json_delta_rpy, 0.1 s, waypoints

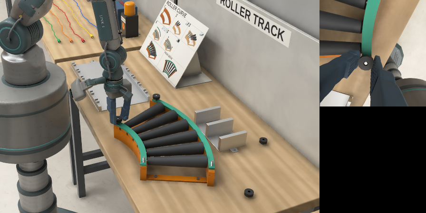R 219 -295 934, -1 0 -100, -99 17 1, 26. Base. Camera -552 -1433 1838, 56 64 -52, 77 -64 3

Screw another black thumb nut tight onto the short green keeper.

{"arm": {"position": {"x": 4.5, "y": 8.9, "z": -0.2}, "rotation": {"roll": -0.1, "pitch": 0.1, "yaw": -41.2}, "grip": 0.01}, "base": {"forward": -0.2, "left": -0.1, "turn_left": 0.0}}
